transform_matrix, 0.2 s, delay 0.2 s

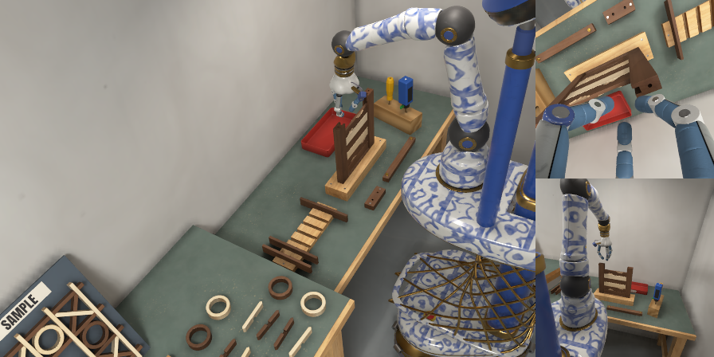R 458 14 344, 8 -4 -100, 82 57 4, 29, tips 0 -23 146, 19 11 147, -20 11 146. Base. Camera -239 1207 1395, 49 -53 -69, -82 -55 -15
matrix: -0.567 0.820 0.079 0.458 0.820 0.571 -0.039 0.014 -0.077 0.042 -0.996 0.344; gripper: 0.029; thumb: 0.000 -0.023 0.146; index: 0.019 0.011 0.147; middle: -0.020 0.011 0.146
base: 0.000 0.000 0.000

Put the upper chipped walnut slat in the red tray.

matrix: -0.793 0.604 0.078 0.456 0.605 0.796 -0.014 -0.036 -0.070 0.036 -0.997 0.337; thumb: 0.000 -0.022 0.146; index: 0.020 0.011 0.147; middle: -0.019 0.011 0.147
